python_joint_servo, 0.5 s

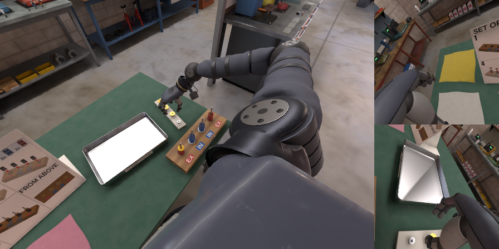R joints 50 80 -75 100 108 -37 -48, 460 -373 110, 0 0 -100, 64 77 0, 44, tips 15 17 124, 23 76 125, 6 76 126, -10 40 66, -22 39 59. L joints 76 112 -68 119 73 -68 47, 370 560 341, 0 0 -100, -82 -57 0, 96, tips 15 12 123, 21 -106 124, 4 -106 125, -13 -107 122, -28 -104 102. Torso joints 824. Base. Head -50 55. Camera 97 -55 674, 37 -44 -82, -77 -64 0
right.servo_j([0.876, 1.395, -1.311, 1.739, 1.877, -0.652, -0.831])
right.gripper.move(0.044)
right.move_thumb(0.015, 0.017, 0.124)
right.move_index(0.023, 0.076, 0.125)
right.move_middle(0.006, 0.076, 0.126)
right.move_ring(-0.010, 0.040, 0.066)
right.move_little(-0.022, 0.039, 0.059)
left.servo_j([1.322, 1.961, -1.194, 2.080, 1.267, -1.186, 0.823])
left.gripper.move(0.096)
left.move_thumb(0.015, 0.012, 0.123)
left.move_index(0.021, -0.106, 0.124)
left.move_middle(0.004, -0.106, 0.125)
left.move_ring(-0.013, -0.107, 0.122)
left.move_little(-0.028, -0.104, 0.102)
torso.move(0.824)
base.move(0.000, 0.000, 0.000)
head.move(-0.872, 0.959)

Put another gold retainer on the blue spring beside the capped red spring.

right.servo_j([0.825, 1.271, -1.283, 1.484, 1.986, -0.666, -1.009])
right.move_little(-0.021, 0.039, 0.059)
left.servo_j([1.322, 1.963, -1.194, 2.081, 1.268, -1.186, 0.822])
